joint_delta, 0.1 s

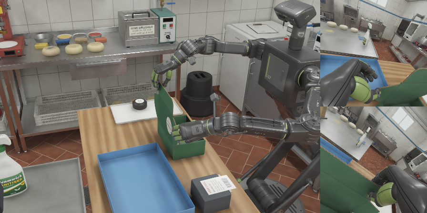R joints 94 16 -76 70 50 -75 53, 676 -51 1136, 20 0 -98, 98 1 20, 6, tips 15 35 124, 21 58 125, 4 54 126, -12 55 122, -27 57 110. L joints 75 49 -67 69 107 -41 32, 672 229 1084, 12 -81 -58, -99 -14 -1, 24, tips 15 -27 125, 21 -67 126, 4 -66 125, -12 -67 122, -28 -69 109. Torso joints 444. Base. Camera 1040 1215 1786, -24 -83 -50, -96 28 1

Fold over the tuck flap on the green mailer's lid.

R500501500501500500500494t500505500i500495500m500496500r500496500l500497499 L500500500500500500500499t500500500m500501500r500500500l500500500 B500500500
